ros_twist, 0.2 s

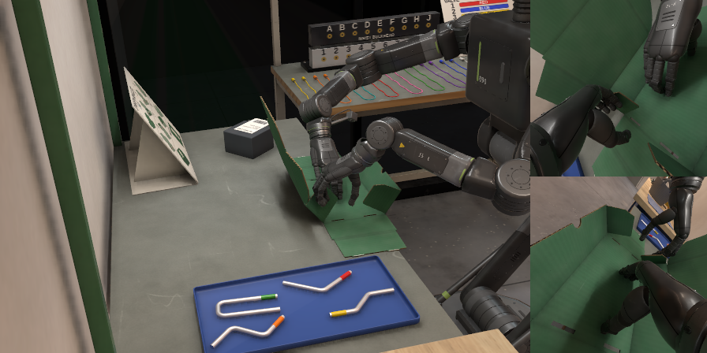R 503 -44 865, 2 3 -100, 3 100 3, 96, tips 15 -13 122, 21 106 124, 4 106 125, -13 107 122, -28 104 102. L 538 120 916, 3 -2 -100, -88 48 -4, 49, tips 15 -14 124, 21 -77 125, 4 -80 125, -12 -80 121, -28 -82 109. Base. Camera 959 1402 1646, -17 -88 -44, -98 21 -6

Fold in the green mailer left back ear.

right_twist: {linear: {x: 0.002, y: -0.002, z: -0.001}, angular: {x: 0.00, y: 0.00, z: 0.00}}
right_gripper: {position: 0.089}
right_thumb: {thumb_x: 0.006, thumb_y: 0.002, thumb_z: -0.002}
right_index: {index_x: 0.000, index_y: 0.000, index_z: 0.000}
right_middle: {middle_x: 0.005, middle_y: 0.002, middle_z: 0.001}
right_ring: {ring_x: 0.000, ring_y: 0.000, ring_z: 0.000}
right_little: {little_x: 0.000, little_y: 0.000, little_z: 0.000}
left_twist: {linear: {x: 0.052, y: -0.051, z: -0.013}, angular: {x: 0.07, y: 0.10, z: -0.18}}
left_gripper: {position: 0.049}
left_thumb: {thumb_x: 0.000, thumb_y: 0.000, thumb_z: 0.000}
left_index: {index_x: 0.000, index_y: -0.009, index_z: 0.000}
left_middle: {middle_x: 0.000, middle_y: 0.000, middle_z: 0.000}
left_ring: {ring_x: 0.000, ring_y: 0.000, ring_z: 0.000}
left_little: {little_x: 0.000, little_y: 0.000, little_z: 0.000}
cmd_vel: {linear: {x: 0.000, y: 0.000}, angular: {z: 0.00}}
